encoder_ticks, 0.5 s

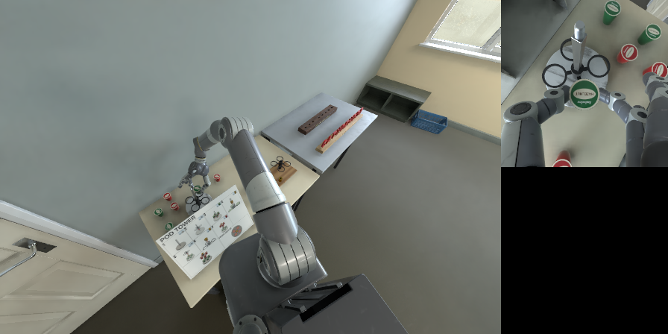R joints 4 69 20 71 -12 70 -66, 621 200 952, -34 38 -86, 68 73 6, 35, tips 0 -31 175, 30 96 176, 0 27 177, -30 95 176. Torso joints 956. Base. Camera 9 126 1818, 57 -26 -78, -41 -91 0
2092,2833,2277,2859,1908,2849,1302,35,0,-31,175,30,96,176,0,27,177,-30,95,176,956,0,0,2048

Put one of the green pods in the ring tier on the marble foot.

2089,2838,2276,2851,1902,2856,1294,21,0,-28,174,30,98,175,0,22,176,-30,98,175,956,0,0,2048
